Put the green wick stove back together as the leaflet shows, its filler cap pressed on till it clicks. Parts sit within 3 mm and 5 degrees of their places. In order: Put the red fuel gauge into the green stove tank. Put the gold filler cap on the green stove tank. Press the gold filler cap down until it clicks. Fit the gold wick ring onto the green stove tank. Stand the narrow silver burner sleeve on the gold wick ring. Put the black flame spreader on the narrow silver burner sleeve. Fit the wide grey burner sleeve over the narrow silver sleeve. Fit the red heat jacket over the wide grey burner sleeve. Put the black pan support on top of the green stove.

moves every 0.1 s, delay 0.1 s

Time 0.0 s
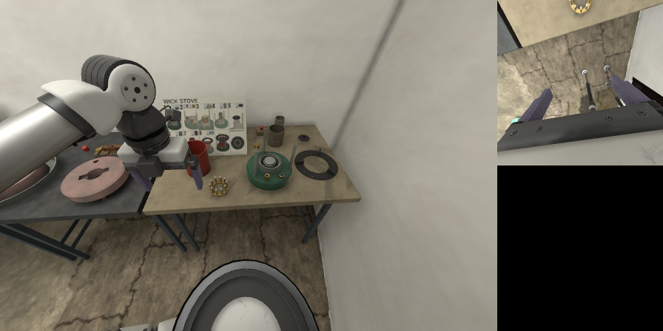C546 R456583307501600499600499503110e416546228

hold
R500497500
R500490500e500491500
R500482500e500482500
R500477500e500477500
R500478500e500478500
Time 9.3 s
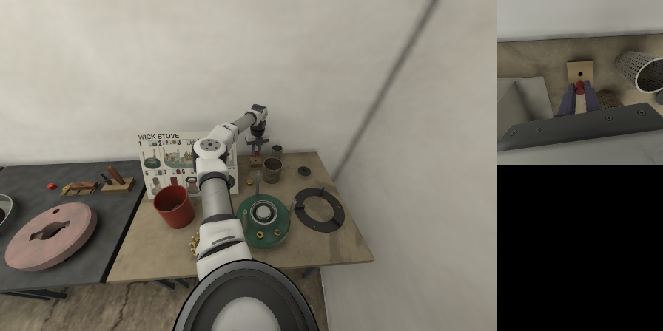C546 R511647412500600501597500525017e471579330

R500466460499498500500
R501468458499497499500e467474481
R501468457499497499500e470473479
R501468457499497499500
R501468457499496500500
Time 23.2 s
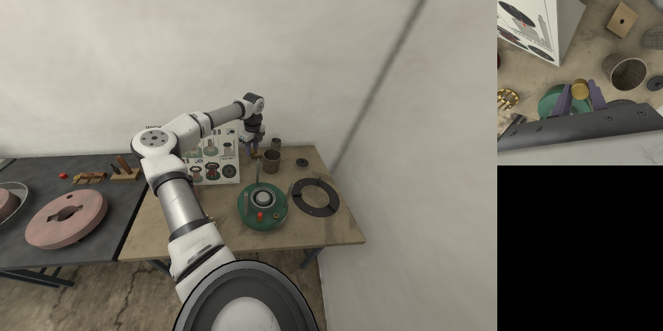C546 R505626388500600500572500569031e448563317

R512465467499515500500
R515477459499514500500
R516487453499514500500
R517496450500514500500
R517501450500514500500
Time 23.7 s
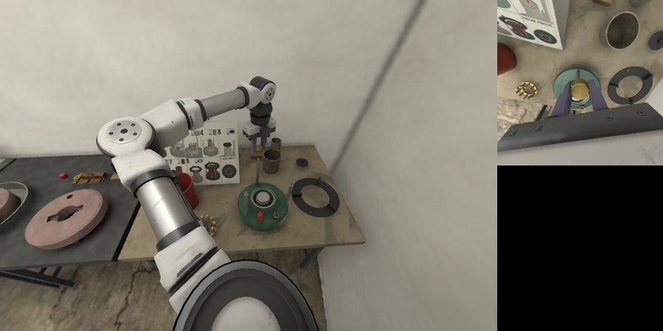C546 R511609369500600500588500548031e442554309

R518509451499514500500
R517515452499514499500
R517518453499514499500
R517518453499513500500
R517521454499513500500
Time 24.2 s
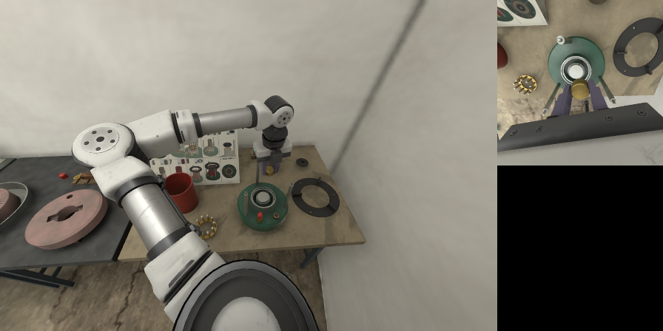C546 R519614343500600500597500523031e437555304

R515525457500512499500
R511534468500511499500
R507543480499510500500
R504548491499506500500
R502547497500502500500
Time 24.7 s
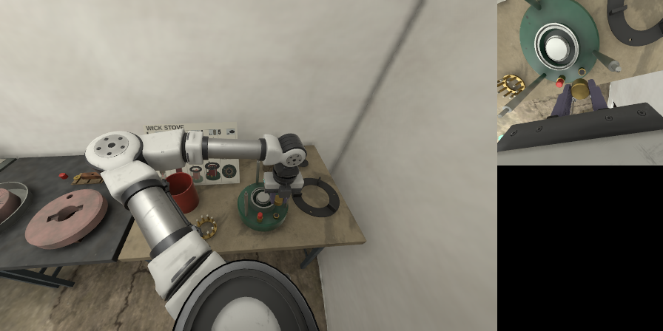C546 R526631324500600500600500502031e437561307

R500538499
R500526500
R500513500
R500504500
hold
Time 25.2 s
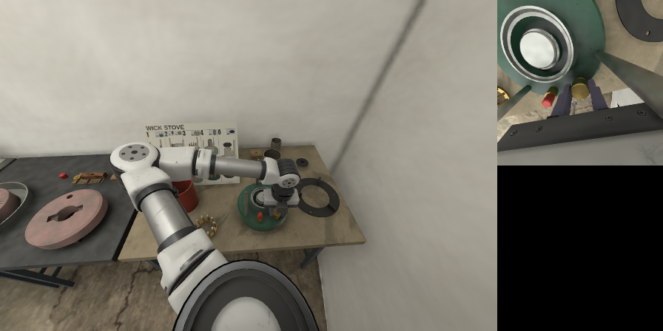C546 R526648323500600500600500500031e438570310

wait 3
R501501501
R501502502
R501504502
R500505501
R500505500
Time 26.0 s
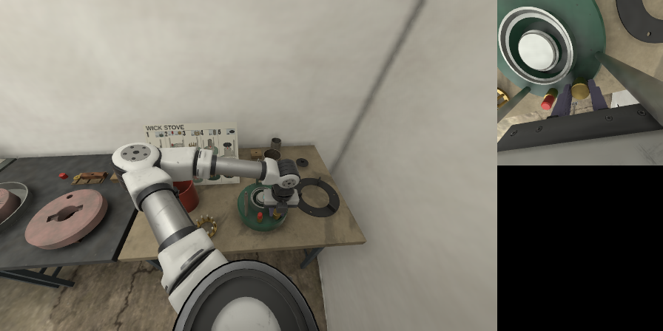C546 R526649324500600500600500500031e439570311

R500505500
R500506500
R500506500
R500506500
R500506500
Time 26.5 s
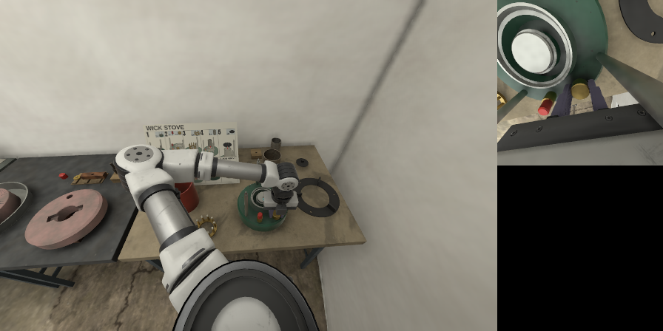C546 R526652324500600500600500500031e439572311

R500505500
R500506500
R500508500
R500510500
R500511500
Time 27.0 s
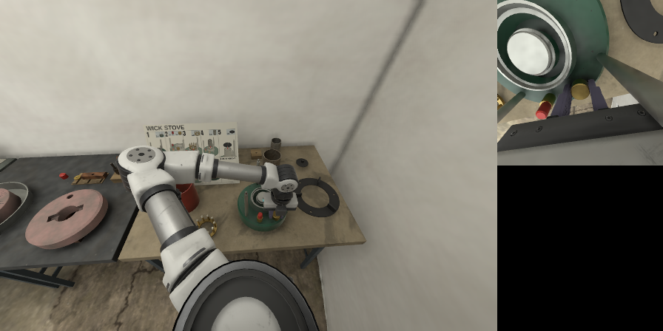C545 R526654324500600500600500500032e439573312

R500500501
R500500500
R500501500
hold
hold
